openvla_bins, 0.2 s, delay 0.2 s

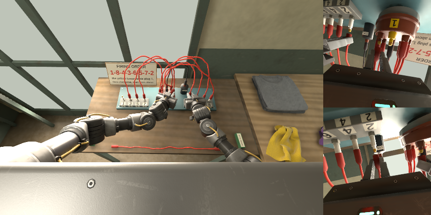R 179 -80 853, -10 -56 82, -99 10 -5, 16. L 59 -86 826, 36 -51 78, -92 -34 20, 16. Base. Head 0 60. Camera 818, 0 -50 -87

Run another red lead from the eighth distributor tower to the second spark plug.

127 130 131 128 128 128 0 128 130 131 128 128 128 0 128 128 128 128 128
